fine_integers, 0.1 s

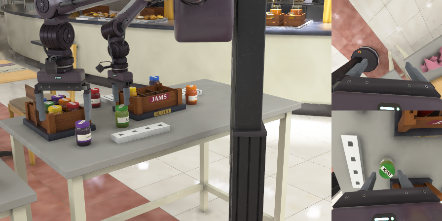R 371 -199 109, 0 0 -100, 71 -70 0, 62. L 401 423 244, 0 0 -100, 100 -2 0, 110. Base. Camera 45 1484 586, 8 -95 -29, -100 -8 -2
37145,-19866,10861,-28959,-12141,27,6156,40058,42278,24376,22421,22003,-34,11000,0,0,0

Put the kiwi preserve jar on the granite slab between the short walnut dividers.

37175,-19867,10587,-28965,-12138,34,6156,40071,42297,24368,22419,22004,-33,11000,0,-4,-5
